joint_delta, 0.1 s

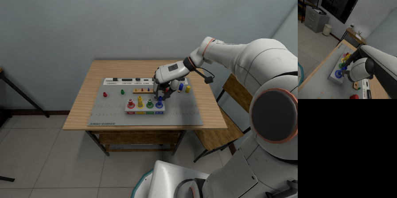R joints -8 6 109 18 96 -142, 440 226 937, -7 15 -99, -29 94 17, 0, tips 29 52 177, 30 86 180, 8 51 102, -13 47 96, -28 48 88. Torso joints 374. Camera 14 176 1435, 61 16 -77, 26 -97 0

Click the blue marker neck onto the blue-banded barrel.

R498502505502492500500t499496502i499491498m500500500r500500499l502501500
